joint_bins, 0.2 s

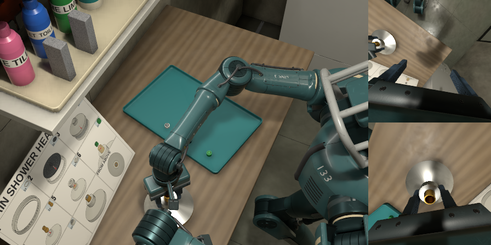R joints 105 -3 -100 64 -72 87 -57, 496 68 60, 1 0 -100, 85 52 0, 47. L joints 144 43 -126 74 -56 104 -157, 471 332 261, 0 0 -100, 0 100 0, 110. Torso joints 244. Base. Camera 382 638 1221, 7 -58 -81, -99 -10 -1

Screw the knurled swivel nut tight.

131 128 124 129 133 124 206 86 128 128 128 128 128 128 128 255 128 128 128 128
